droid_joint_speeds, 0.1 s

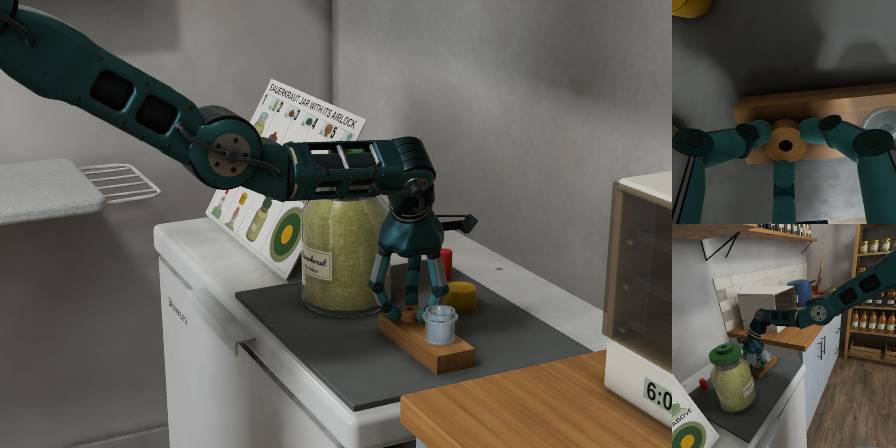R joints -7 48 37 36 -66 115, 645 124 54, 0 0 -100, -46 -89 0, 25, tips 0 -20 151, 19 11 151, -18 10 151. Torso joints 755. Base. Camera 116 -1259 663, 28 91 -31, 96 -29 -1

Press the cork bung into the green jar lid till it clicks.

[0.00, -0.03, 0.16, -0.03, -0.10, 0.08, 0.93, 0.000, 0.000, 0.000, 0.000, 0.000, 0.000, 0.000, 0.000, 0.000, 0.000, 0.000, 0.000, 0.00]
